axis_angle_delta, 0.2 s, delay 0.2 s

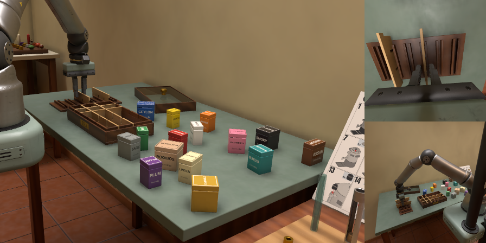R 430 465 42, 0 0 -100, -100 -2 0, 20. Base. Camera -101 -936 411, 56 77 -31, 81 -58 4

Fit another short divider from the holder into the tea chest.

position: 0.0 0.0 -0.1; rotation: 0.44 -0.90 -0.01 0.5; gripper: 0.0
base: 0.0 0.0 0.0
